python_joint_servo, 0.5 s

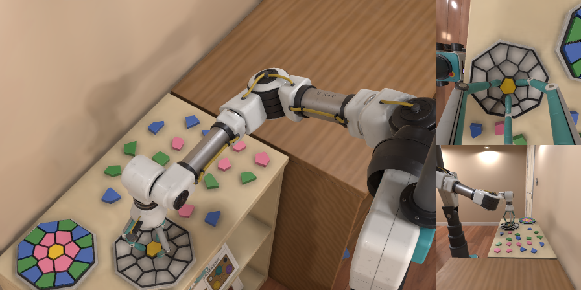R joints 68 20 -86 102 67 -90 108, 527 31 29, 0 0 -100, 89 -45 -1, 39, tips 0 -26 199, 22 13 199, -22 13 199. Torso joints 353. Base. Camera 54 676 1418, 26 -57 -78, -90 -43 1
arm.servo_j([1.187, 0.350, -1.496, 1.773, 1.171, -1.576, 1.877])
arm.gripper.move(0.039)
arm.move_thumb(0.000, -0.026, 0.199)
arm.move_index(0.022, 0.013, 0.199)
arm.move_middle(-0.022, 0.013, 0.199)
torso.move(0.353)
base.move(0.000, 0.000, 0.000)

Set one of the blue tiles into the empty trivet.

arm.servo_j([1.214, 0.426, -1.469, 1.774, 1.208, -1.578, 1.739])
arm.gripper.move(0.040)
arm.move_index(0.023, 0.014, 0.199)
arm.move_middle(-0.023, 0.013, 0.199)
